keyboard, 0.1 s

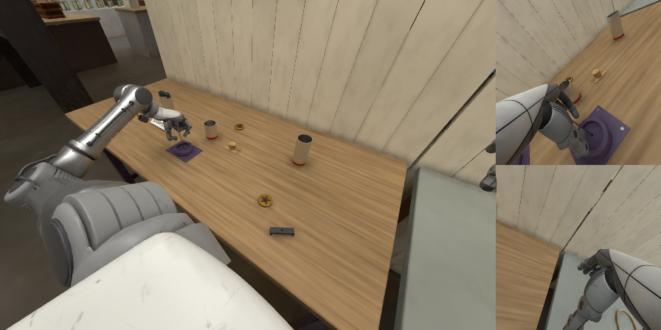R 407 213 219, 0 100 0, 80 0 60, 104, tips 9 -10 133, 25 112 135, 7 113 135, -11 113 131. L -289 472 645, 3 100 0, -81 3 -58, 13, tips 16 -31 122, 18 -72 124, 7 -47 82, -11 -44 72. Base. Camera 545, 0 70 71, 100 0 0

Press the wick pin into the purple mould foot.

L> a2 r9 w2
